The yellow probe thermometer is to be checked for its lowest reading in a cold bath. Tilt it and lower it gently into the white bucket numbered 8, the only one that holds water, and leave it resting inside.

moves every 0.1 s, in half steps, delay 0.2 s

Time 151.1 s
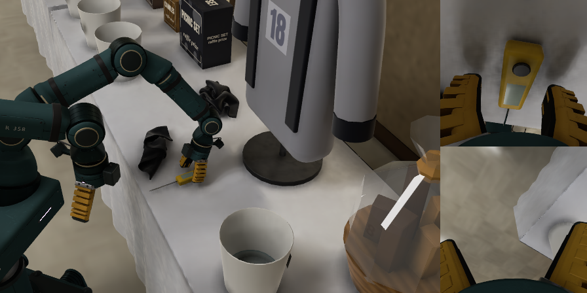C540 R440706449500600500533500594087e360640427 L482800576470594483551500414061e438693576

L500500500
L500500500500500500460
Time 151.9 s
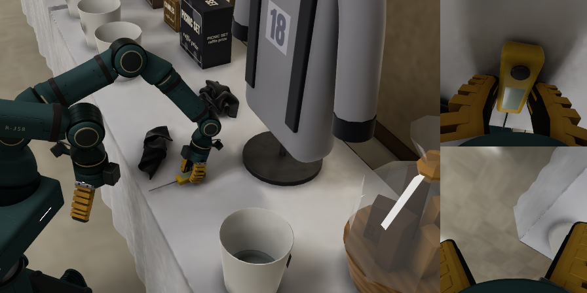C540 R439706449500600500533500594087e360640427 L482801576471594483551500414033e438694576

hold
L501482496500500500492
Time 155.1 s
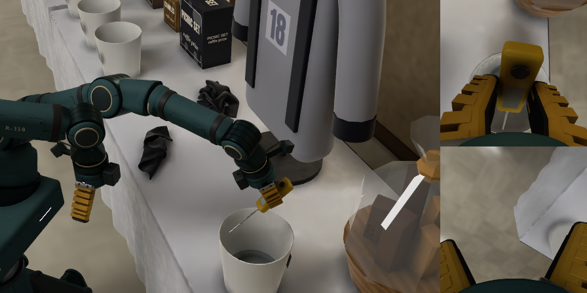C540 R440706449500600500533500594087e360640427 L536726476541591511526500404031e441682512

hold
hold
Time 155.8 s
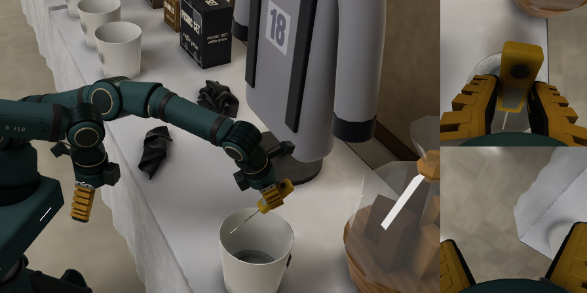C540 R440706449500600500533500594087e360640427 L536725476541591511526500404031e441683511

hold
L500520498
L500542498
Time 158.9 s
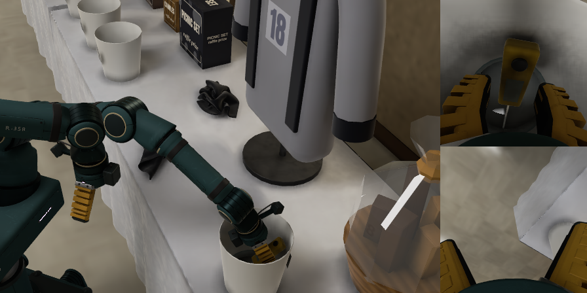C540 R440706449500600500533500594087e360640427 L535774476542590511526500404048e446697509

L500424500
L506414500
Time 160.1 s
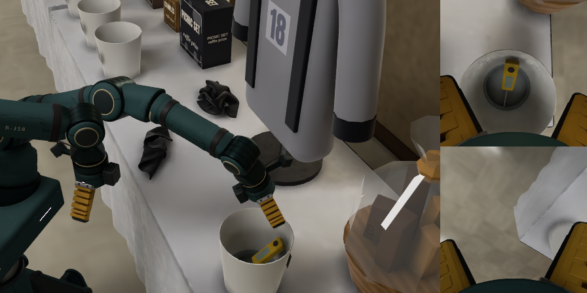C540 R440706449500600500533500594087e360640427 L536735476542590511526500404087e442684511

hold
L500500500
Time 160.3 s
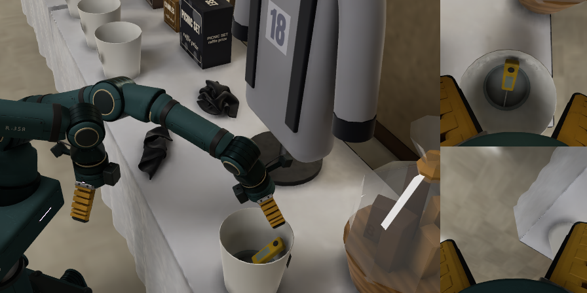C540 R440706449500600500533500594087e360640427 L536735476542590511526500404087e442684511

hold
hold
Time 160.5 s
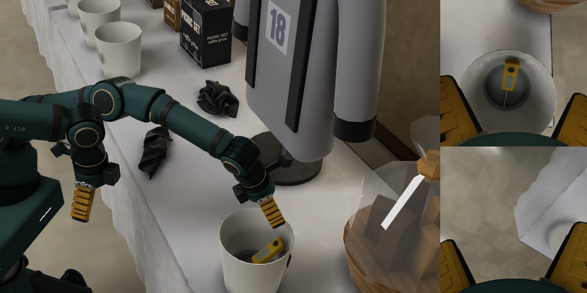C540 R440706449500600500533500594087e360640427 L536735476542590511526500404087e442684511

hold
hold
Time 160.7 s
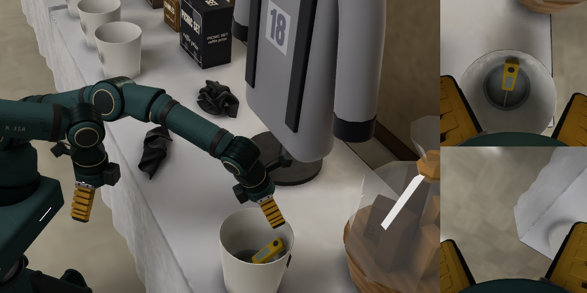C540 R440706449500600500533500594087e360640427 L536735476542590511526500404087e442684511

hold
hold
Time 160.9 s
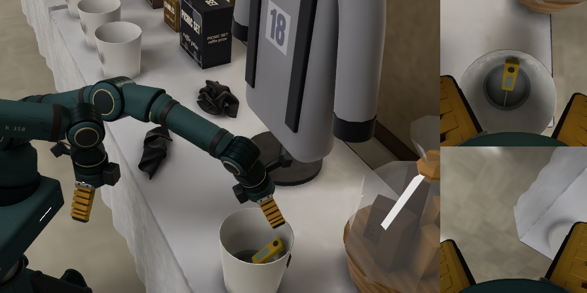C540 R440706449500600500533500594087e360640427 L536735476542590511526500404087e442684511

done
